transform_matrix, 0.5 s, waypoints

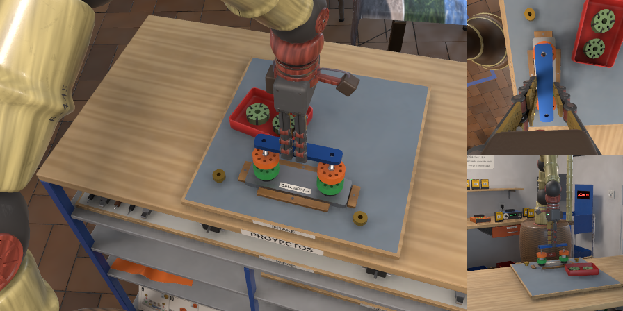R 569 -74 145, 0 0 -100, 99 11 0, 29. Camera 9 -295 868, 53 34 -78, 44 -90 -9
matrix: -0.111 0.994 0.000 0.569 0.994 0.111 -0.003 -0.074 -0.003 0.000 -1.000 0.145; gripper: 0.029

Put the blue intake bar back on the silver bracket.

matrix: -0.111 0.994 0.000 0.569 0.994 0.111 -0.003 -0.074 -0.003 0.000 -1.000 0.131; gripper: 0.019
